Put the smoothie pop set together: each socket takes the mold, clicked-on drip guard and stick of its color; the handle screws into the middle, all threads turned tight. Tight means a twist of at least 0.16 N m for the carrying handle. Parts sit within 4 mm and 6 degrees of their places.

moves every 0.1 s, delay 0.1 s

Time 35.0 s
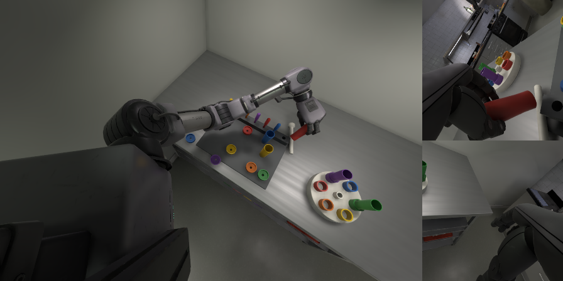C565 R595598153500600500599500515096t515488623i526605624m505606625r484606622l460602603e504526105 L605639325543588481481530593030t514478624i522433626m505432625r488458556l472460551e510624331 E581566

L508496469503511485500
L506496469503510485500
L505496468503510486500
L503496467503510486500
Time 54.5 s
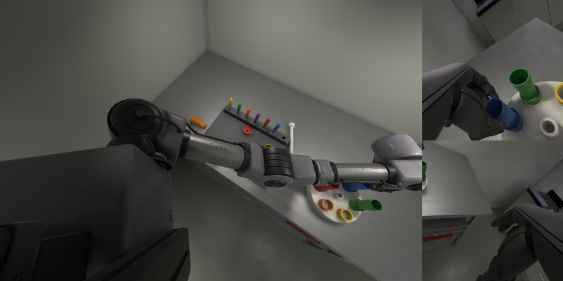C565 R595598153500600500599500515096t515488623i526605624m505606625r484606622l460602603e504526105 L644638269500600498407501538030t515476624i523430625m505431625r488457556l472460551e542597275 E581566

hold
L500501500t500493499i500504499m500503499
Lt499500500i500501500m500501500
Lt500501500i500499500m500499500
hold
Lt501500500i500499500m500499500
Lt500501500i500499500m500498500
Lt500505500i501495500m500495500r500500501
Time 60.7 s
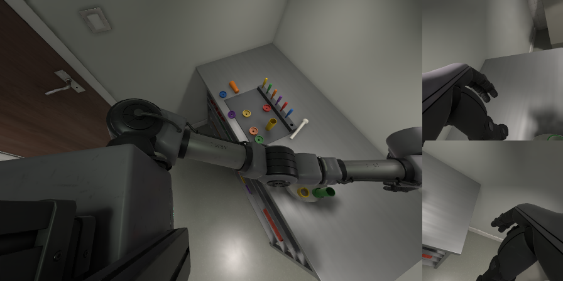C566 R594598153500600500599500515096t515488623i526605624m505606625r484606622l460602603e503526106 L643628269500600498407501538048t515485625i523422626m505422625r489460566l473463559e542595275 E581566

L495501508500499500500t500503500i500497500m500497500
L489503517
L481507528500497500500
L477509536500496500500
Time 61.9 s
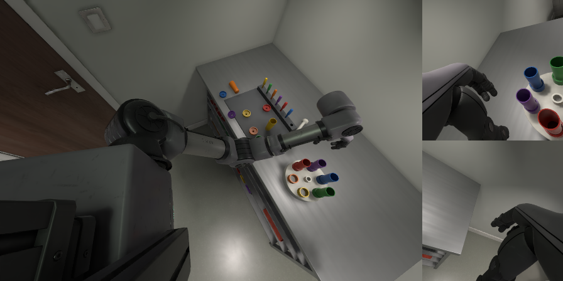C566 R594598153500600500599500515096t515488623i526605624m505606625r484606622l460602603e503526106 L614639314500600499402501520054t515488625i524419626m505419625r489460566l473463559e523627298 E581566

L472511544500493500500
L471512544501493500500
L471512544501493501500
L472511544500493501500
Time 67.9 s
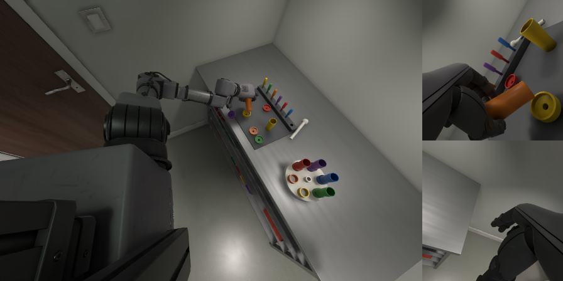C566 R594598153500600500599500515096t515488623i526605624m505606625r484606622l460602603e503526106 L555666386532587536406532506031t515477624i522432625m505431625r488458556l472461551e439613357 E581566

L515489459512513492500
L514489461511513492500
L514489461511512492500
L513490461512512492500
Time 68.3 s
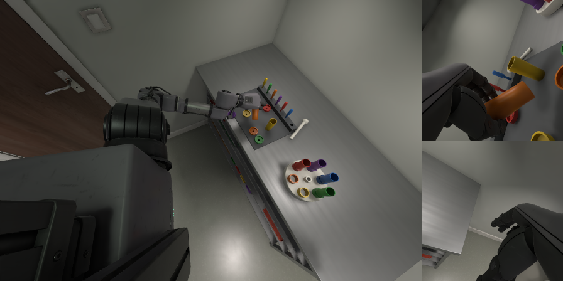C566 R594598153500600500599500515096t515488623i526605624m505606625r484606622l460602603e503526106 L561661369549576543413540530031t515477624i522432625m505431625r488458556l472461551e437624348 E581566

L514490461512513492500
L513490462511512493500
L514490462511512493500
L514490461512513492500
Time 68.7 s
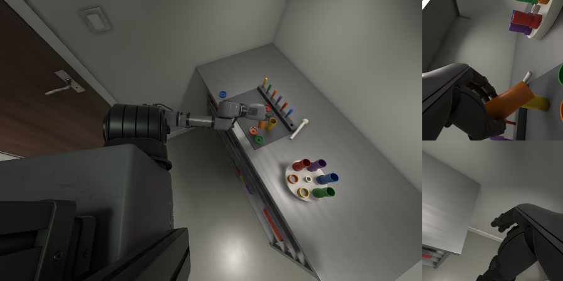C566 R594598153500600500599500515096t515488623i526605624m505606625r484606622l460602603e503526106 L568656352565561545425542552030t515477624i522432625m505431625r488458556l472461551e439636335 E581566

L513490463512513492500
L513490462512513492500
L514490462512512493500
L515490461513513493500
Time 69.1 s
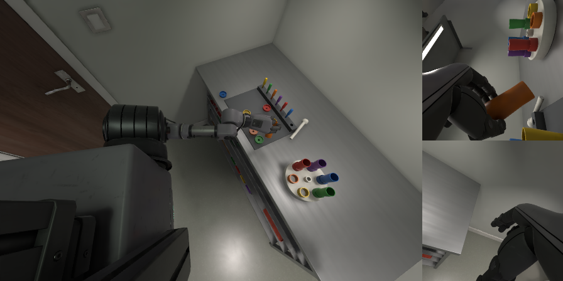C566 R594598153500600500599500515096t515488623i526605624m505606625r484606622l460602603e503526106 L574652337578546542439539569030t515477624i522432625m505431625r488458556l472461551e441642326 E581566

L514490461512513493500
L514489462512513493500
L515490460512513493500
L516489459512513493500
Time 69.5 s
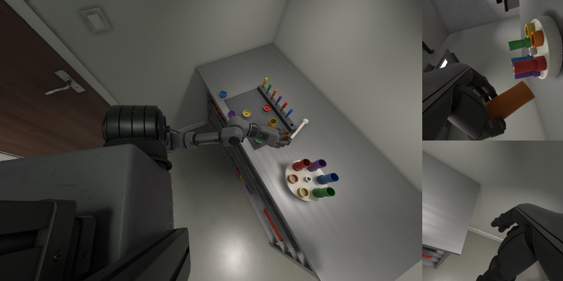C566 R594598153500600500599500515096t515488623i526605624m505606625r484606622l460602603e503526106 L582645317590528532460529587030t515477624i522432625m505431625r488458556l472461551e450649312 E581566

L516490458512513493500
L517491456512513493500
L518495454512513493500
L519502454511512494500
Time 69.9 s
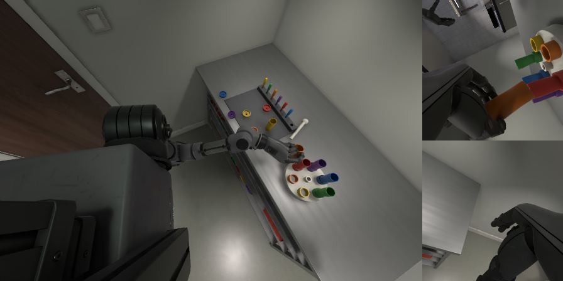C566 R594598153500600500599500515096t515488623i526605624m505606625r484606622l460602603e503526106 L589641297597512519479516596030t515477624i522432625m505431625r488458556l472461551e460653297 E581566

L518510456511512494500
L515523463510511494500
L510533475509509495500
L505533487507507497500
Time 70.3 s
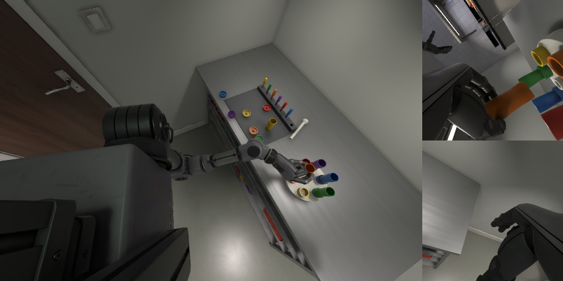C566 R594598153500600500599500515096t515488623i526605624m505606625r484606622l460602603e503526106 L596649281600501505495503600030t515477624i522432625m505431625r488458556l472461551e468654287 E581566

L502525496504504499500
L500513501502502500500
L499505501
hold
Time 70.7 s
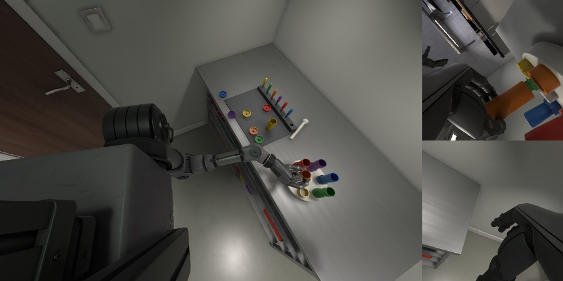C566 R594598153500600500599500515096t515488623i526605624m505606625r484606622l460602603e503526106 L596655280600499501499499600030t515477624i522432625m505431625r488458556l472461551e468654289 E581566

hold
hold
L501502500500500501500
L501504500
L501505499499500502500
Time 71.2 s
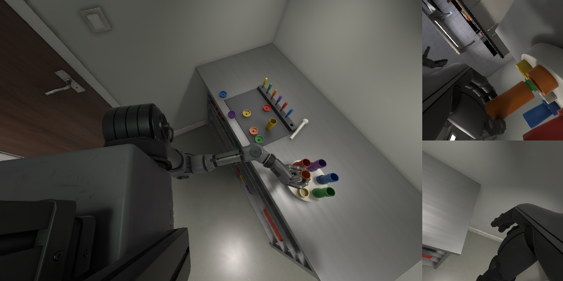C566 R594598153500600500599500515096t515488623i526605624m505606625r484606622l460602603e503526106 L596656280600500501499499600030t515477624i522432625m505431625r488458556l472461551e469654289 E581566

L501506500
L501506500500500501500
L500506500
L500506500
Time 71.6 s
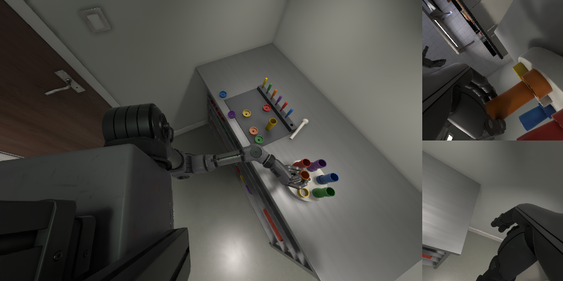C566 R594598153500600500599500515096t515488623i526605624m505606625r484606622l460602603e503526106 L597659280600502501499500600030t515477624i522432625m505431625r488458556l472461551e469654289 E581566

L500506500
L500505500
L500505500
L500506500
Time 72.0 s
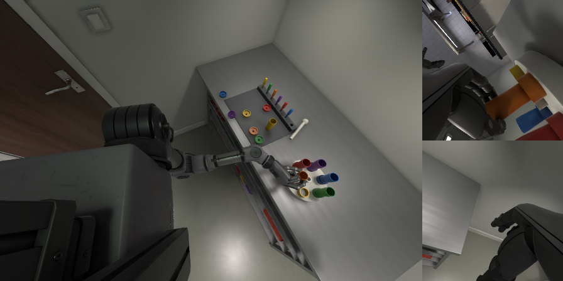C566 R594598153500600500599500515096t515488623i526605624m505606625r484606622l460602603e503526106 L597661280600502501499500600030t515477624i522432625m505431625r488458556l472461551e469654289 E581566

L500506500
L500506500
L500505500
L500505500
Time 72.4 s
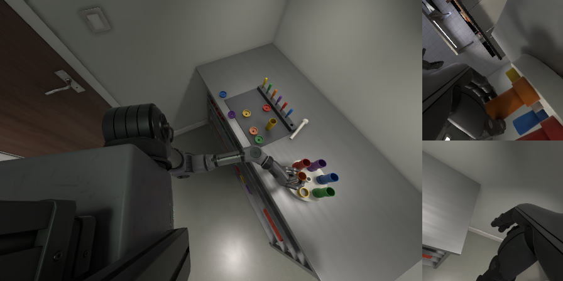C566 R594598153500600500599500515096t515488623i526605624m505606625r484606622l460602603e503526106 L597664280600502501499500600030t515477624i522432625m505431625r488458556l472461551e469654290 E581566

L500506500
L500505500
hold
L499500500
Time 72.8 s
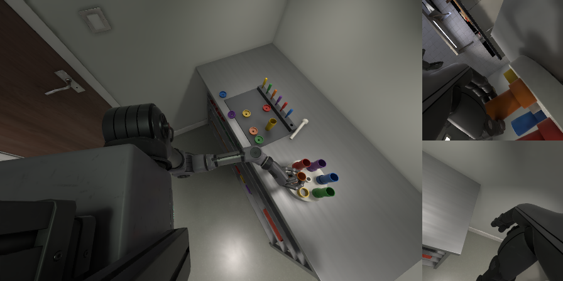C566 R594598153500600500599500515096t515488623i526605624m505606625r484606622l460602603e503526106 L597664280600502501499500600030t514477624i522432625m505431625r488458556l472461551e469654290 E581566

hold
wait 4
L500500500t501489498i500506499m500505499r500499500l500499500
Lt500498500i500501500m500501500r500499500l500499500
Lt500501500i500499500m500499500r500501500l500501500
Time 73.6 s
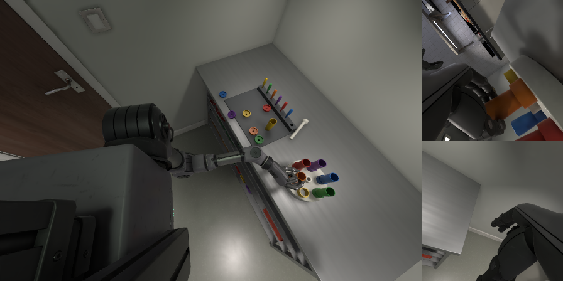C566 R594598153500600500599500515096t515488623i526605624m505606625r484606622l460602603e503526106 L597664280600502501499500600031t515477624i522431625m505431625r488457556l472460551e469654290 E581566

Lr500501500l500501500
Lt500500499i500499500m500499500
Lt500501500i500499500m500499500
Lt500504500i500496500m500496500
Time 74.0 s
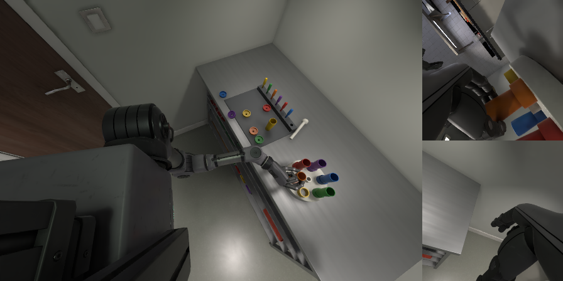C566 R594598153500600500599500515096t515488623i526605624m505606625r484606622l460602603e503526106 L597664280600502501499500600035t515479624i523430626m505429625r488458556l473461551e469654290 E581566

Lt500507500i501492500m500493500r500501504l500501503
Lt500505500r500501505l500501505
Lt500502500r500502506l500502505
L499499501t500499500i500499500r500501506l500501505
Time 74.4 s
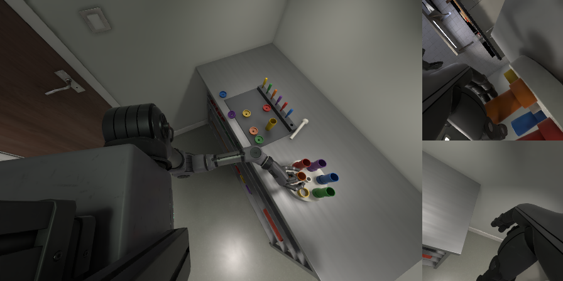C566 R594598153500600500599500515096t515488623i526605624m505606625r484606622l460602603e503526106 L597664280600502501499500600047t515485624i523423626m505423625r488459559l473462554e469654290 E581566

L494494500t501502500i500497500m500497500l500500504
L488487500m500497500
L484477500499499504500t500503500r500500501
L483469503498498508500
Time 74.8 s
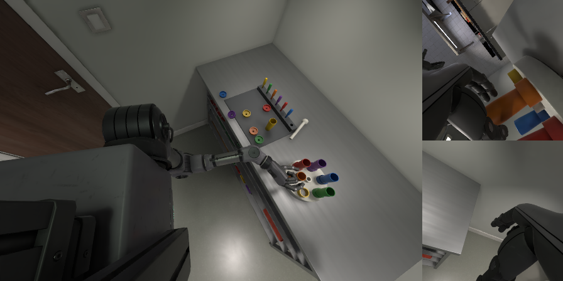C566 R594598153500600500599500515096t515488623i526605624m505606625r484606622l460602603e503526106 L593660280600503501499500600052t515487624i524420626m505420625r489460565l473462559e465654288 E581566

L487474514497497512500
L493487527496497515500
L497494533496496517500
L499498532496496517500
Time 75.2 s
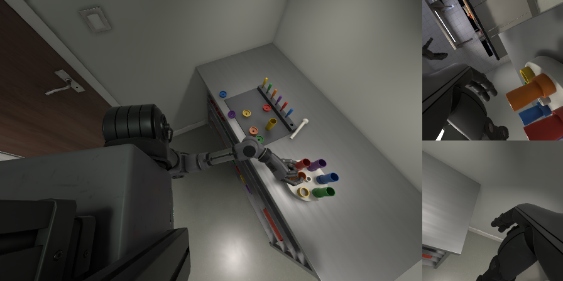C566 R594598154500600500599500515096t515488623i526605624m505606625r484606622l460602603e503526106 L588652288597523505494504600053t515488624i524419626m505419625r489460566l473462559e464653295 E581566

L499500529496496517500
L498499529496496517500
L498499528496496517500
L499500527496496517500
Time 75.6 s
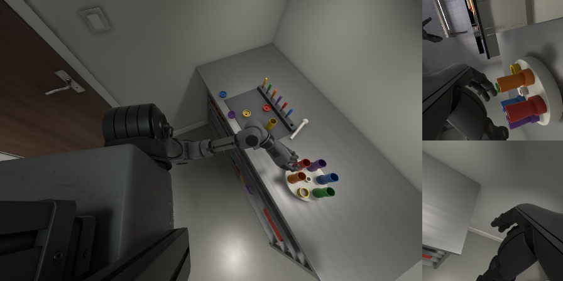C566 R594598153500600500599500515096t515488623i526605624m505606625r484606622l460602603e503526106 L587653301588547508487507599053t515488624i524419626m505419625r489460566l473462559e468651310 E581566

L499500526496496517500
L499500526497496517500
L499500527497496517500
L500500526496496517500
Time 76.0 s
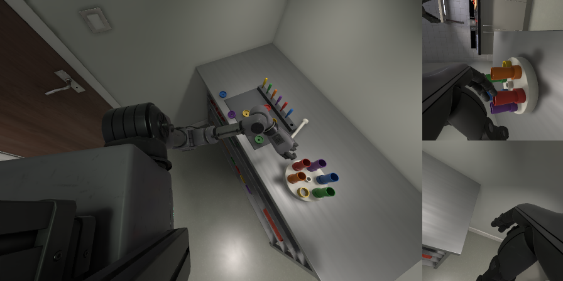C566 R594598153500600500599500515096t515488623i526605624m505606625r484606622l460602603e503526106 L586653313572568510479508597053t515488624i524419626m505419625r489460566l473462559e474646322 E581566

L500500527496496517500
L500500527496497517500
L499500527496497518500
L499500528496496517500
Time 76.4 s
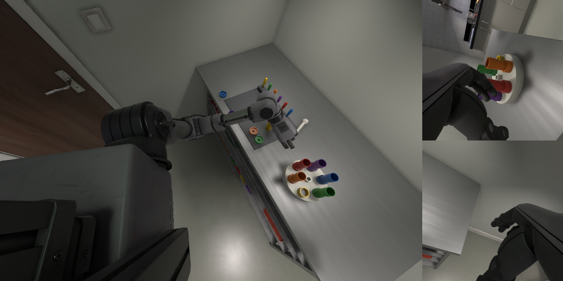C566 R594598153500600500599500515096t515488623i526605624m505606625r484606622l460602603e503526106 L585654325552585508472508596053t515488624i524419626m505419625r489460566l473462559e483639332 E581566

L500500529497496517500
L500501530497496518500
L500501531496496517500
L499501533496496517500
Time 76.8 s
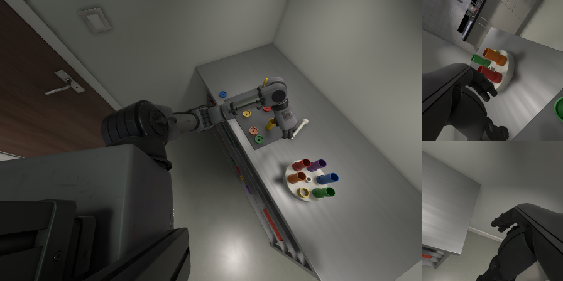C566 R594598153500600500599500515096t515488623i526605624m505606625r484606622l460602603e503526106 L584655337527596505465505593053t515488624i524419626m505419625r489460566l473462559e493631337 E581566

L499502533497496516500
L499503533497497515500
L499505526498498512500
L500506515499498507500
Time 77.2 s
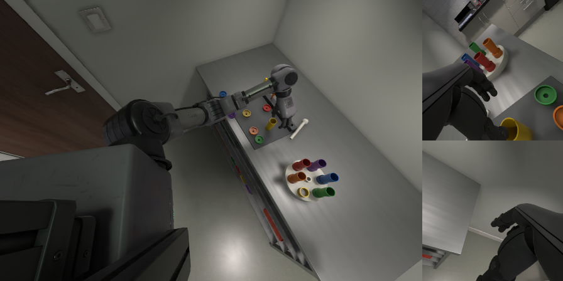C566 R594598154500600500599500515096t515488623i526605624m505606625r484606622l460602603e503526106 L583656351505600500459502591053t515488624i524419626m505419625r489460566l473462559e504622339 E581566

L500506506500499503500
L500503502
hold
hold
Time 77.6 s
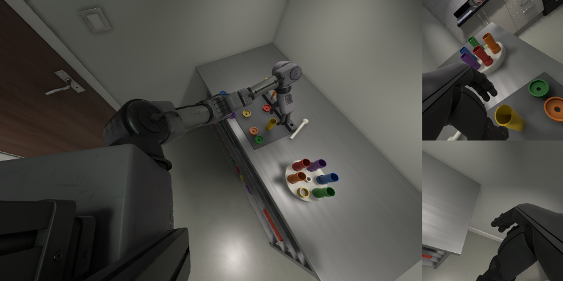C566 R594598153500600500599500515096t515488623i526605624m505606625r484606622l460602603e503526106 L582658354500600500458500591053t515488624i524419626m505419625r489460566l473462559e506621339 E581566

L500505499
L500511499
L500516499
L500517500t500497500i500502500m500502500
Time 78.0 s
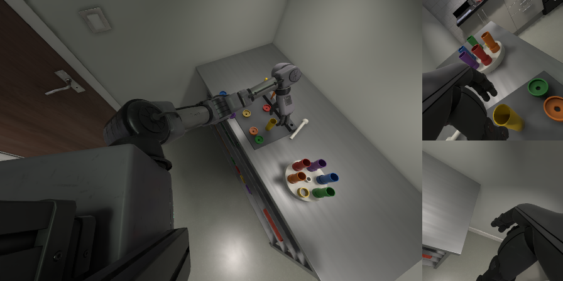C566 R594598153500600500599500515096t515488623i526605624m505606625r484606622l460602603e503526106 L582660353500600500458500591053t515488624i524419626m505419625r489460566l473462559e506622338 E581566

L499515500t500494500i500505500m500505500
L500510500
L500505500t500495500i500505500m500505500
Lt500496500i499506500m500505500
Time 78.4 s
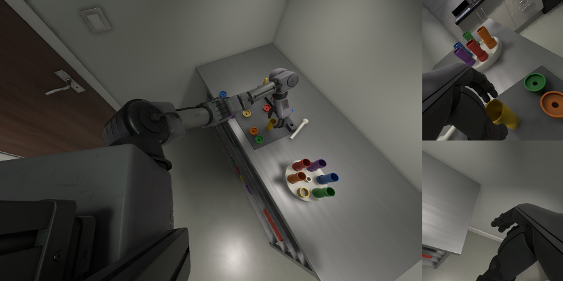C566 R594598153500600500599500515096t515488623i526605624m505606625r484606622l460602603e503526106 L582667353500600500458500591044t515483624i523424626m505424625r489460566l473462559e506623337 E581566

L500500500m500505500
Lt500497500i499506500m500505500
Lt500496500i499506500m500505500
Lt500496500i499506500m500505500
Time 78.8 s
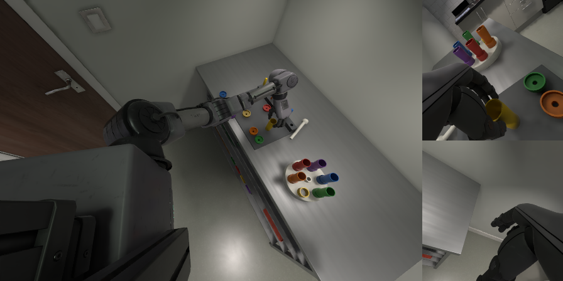C566 R594598153500600500599500515096t515488623i526605624m505606625r484606622l460602603e503526106 L582667353500600500458500591034t515479624i522430626m505430625r489460566l473462559e506623337 E581566

Lt500501500i500501500m500505500
Lt501495499i500503499m500502499
Lt501489498i500505498m500503498r500499498l500500498
Lt501487498r500500497
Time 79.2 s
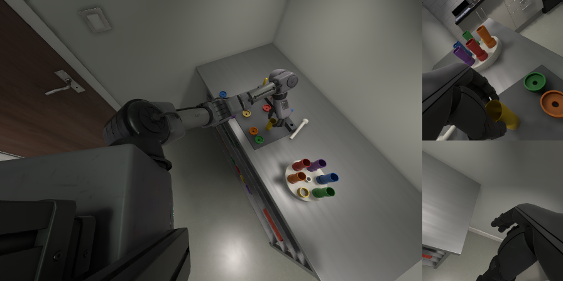C566 R594598153500600500599500515096t515488623i526605624m505606625r484606622l460602603e503526106 L582667353500600500458500591032t515479624i522433626m505432625r489460566l473462559e506623337 E581566

L500499500t501489498r500500497l500500497
L501491500t501489498i500506499m500504499r500500497
L502480499m500505499r500500497l500500498
L507467495500501501500i499507499r500500497l500500498
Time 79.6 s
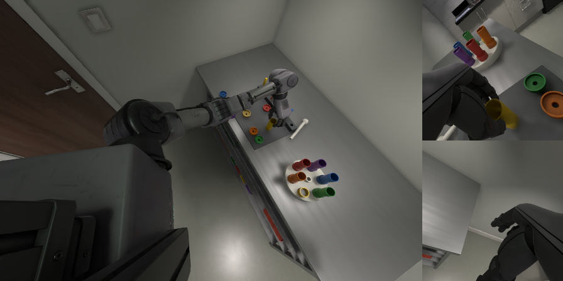C566 R594598153500600500599500515096t515488623i526605624m505606625r484606622l460602603e503526106 L582664353500600500458500591030t515477624i522432625m505432625r489460562l473462556e506622337 E581566

L513459489500502501500r500499497l500500498
L522461481500502500500t501489497r500499497l500499498
L529467475500502500500t501488497m500505498l500499498
L535473471500502500500r500499498l500499498
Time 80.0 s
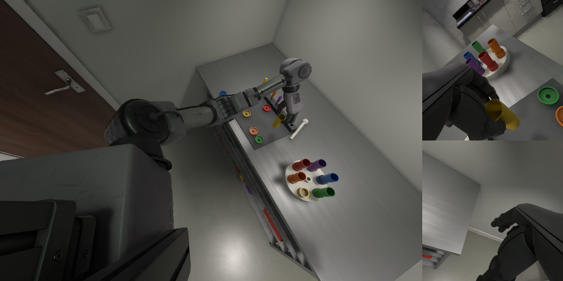C566 R594598153500600500599500515096t515488623i526605624m505606625r484606622l460602603e503526106 L589649347500600500461500592030t515477624i522432626m505432625r488459558l473462554e516617333 E581566

L538478468500503500500i499508498m500506498l500499498
L538485467500503500500r500499499
L538488466500502500500t501487498r500499499l500499499
L536489463500502500500t501486497m500506498l500499499
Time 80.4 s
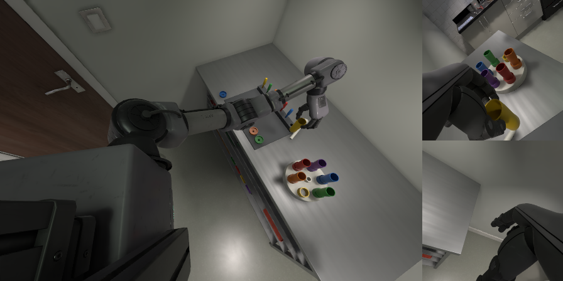C566 R594598153500600500599500515096t515488623i526605624m505606625r484606622l460602603e503526106 L606640333500600500464500593030t515477624i522433626m505432625r488458556l472461551e532604321 E581566

L533489459500503500500
L527490455500503499500
L520491453501503499500
L511493449500503500500
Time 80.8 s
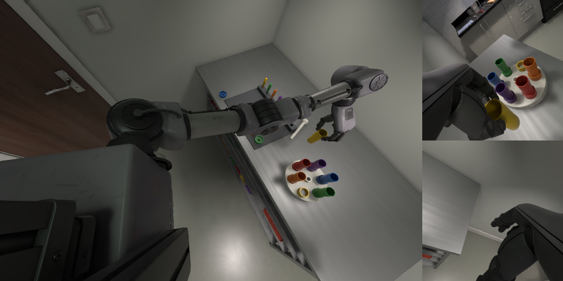C566 R594598154500600500599500515096t515488623i526605624m505606625r484606622l460602603e503526106 L619635315500600500468500595030t515477624i522433626m505432625r488457556l472460551e541593308 E581566

L503494448500503500500
L492497448500503500500
L485498448
L481501452500502500500
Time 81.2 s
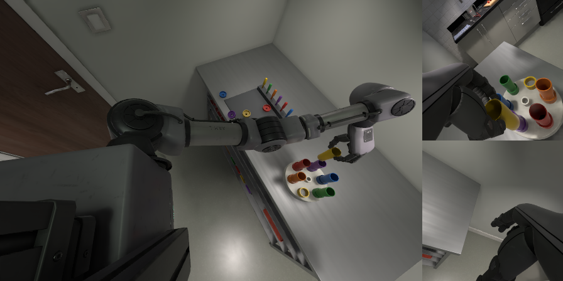C566 R594598153500600500599500515096t515488623i526605624m505606625r484606622l460602603e503526106 L618633292500600500473500596030t515477624i522433626m505432625r488457556l472460551e539604295 E581566

L480504452500503500500
L480513454499503500500
L481522458
L484533467500502501500
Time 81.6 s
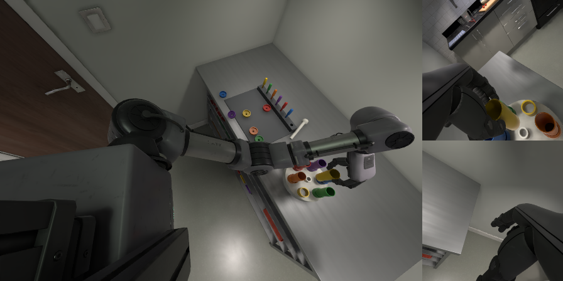C566 R594598153500600500599500515096t515488623i526605624m505606625r484606622l460602603e503526106 L610637272501600500476500597030t515477624i522433626m505432625r488457556l472460551e532616280 E581566

L490537479500502501500
L495532490
L498523496500501500500
L501511500
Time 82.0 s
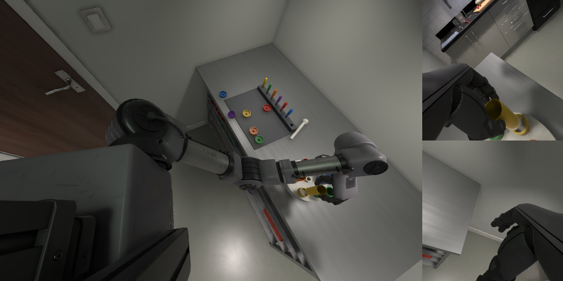C566 R594598153500600500599500515096t515488623i526605624m505606625r484606622l460602603e503526106 L606651264499600500478500597030t515477624i522433626m505432625r488457556l472460551e528621275 E581566

hold
hold
hold
L499502501499500500500
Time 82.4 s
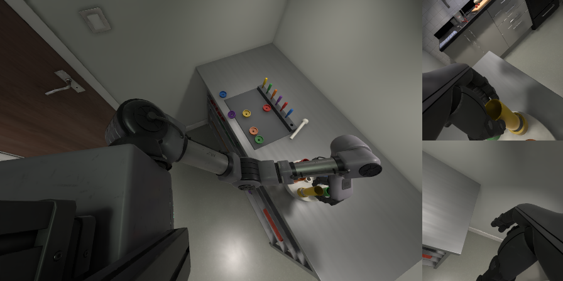C566 R594598153500600500599500515096t515488623i526605624m505606625r484606622l460602603e503526106 L606653264500600500478500598030t515477624i522433626m505432625r488457556l472460551e528621275 E581566

L499505501
L499508501499500501500
L500510500
L500510500
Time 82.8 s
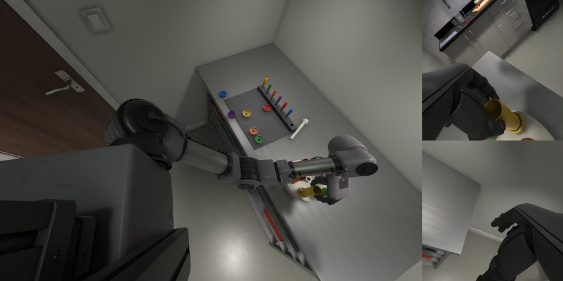C566 R594598153500600500599500515096t515488623i526605624m505606625r484606622l460602603e503526106 L606656264499600499478501598030t515477624i522433626m505432625r488457556l472460551e527622276 E581566

L499509500
L500509500
L500508500
L500504500
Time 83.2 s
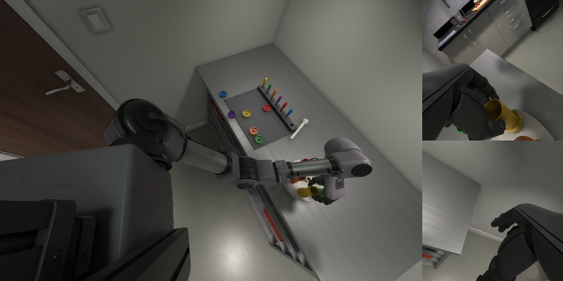C566 R594598153500600500599500515096t515488623i526605624m505606625r484606622l460602603e503526106 L606660264499600499478501598030t515477624i522433626m505432625r488457556l472460551e527623276 E581566

hold
L500500500
hold
Lt501489498i500506498m500505498
L500501500t500496500i500502500m500502500
Lt500501500i500499500m500499500
